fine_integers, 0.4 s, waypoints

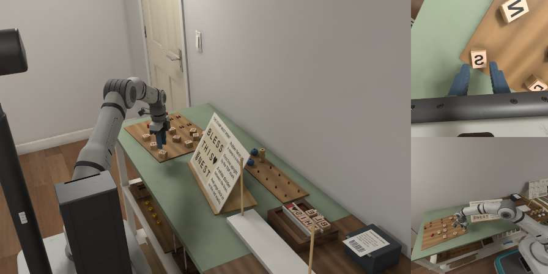R 608 -418 75, 0 0 -100, 70 -71 0, 31. Base. Camera -1032 66 978, 82 -35 -46, -42 -91 -5
60838,-41776,7494,29028,11933,-37,3095,0,0,0

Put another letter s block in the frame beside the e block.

60834,-41670,3401,29080,11786,-22,3595,-8,0,-1
